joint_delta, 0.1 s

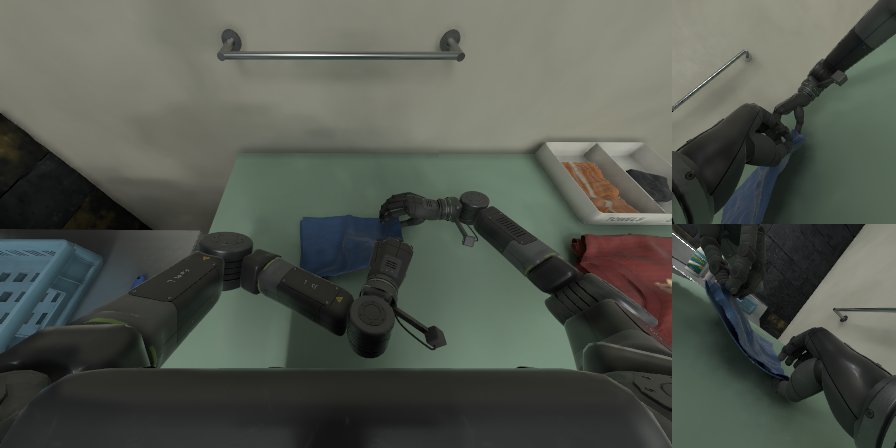R joints 35 44 -48 72 142 -68 -102, 445 -154 28, 4 71 -70, 3 70 71, 29, tips 15 25 124, 21 69 125, 4 70 125, -13 70 122, -28 72 109. L joints 52 3 -102 120 -21 -97 82, 310 -146 85, 49 -21 -85, -77 35 -53, 0, tips 17 -46 122, 23 -58 126, 4 -52 124, -13 -51 121, -27 -53 110. Torso joints 296. Base. Head 0 54. Camera 82 -2 573, 55 0 -84, 0 -100 0

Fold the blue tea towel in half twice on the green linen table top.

R505494500489498495499501t500499500i500501500m500500500r500501500l500501500 Lt502479489i498516493m501506497r500499500l500500500 B500500500 E500500
